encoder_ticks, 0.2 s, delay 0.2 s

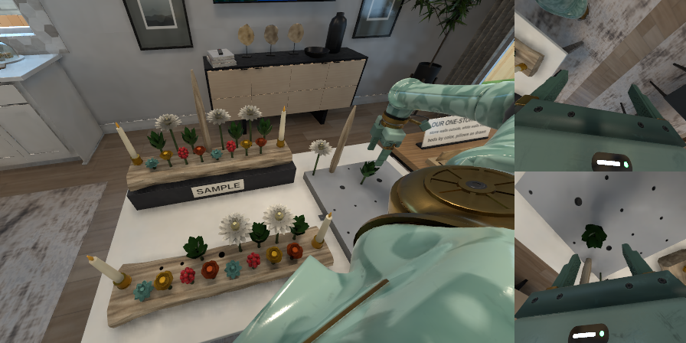R joints 74 104 -92 73 126 -84 -49, 217 -725 163, 0 1 -100, -64 77 0, 76. L joints 137 90 -117 122 144 -128 79, 326 424 309, 0 0 -100, 0 100 0, 110. Torso joints 397. Base. Head -43 44. Camera 106 -56 605, 52 -49 -70, -68 -73 0
2890,3231,1001,2875,3485,1091,1489,76,3602,3073,711,3441,3687,588,2949,110,397,0,0,2048,1557,2552

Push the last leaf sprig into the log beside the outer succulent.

2885,3200,959,2788,3511,1129,1407,76,3602,3073,711,3442,3687,588,2950,110,397,0,0,2048,1558,2552
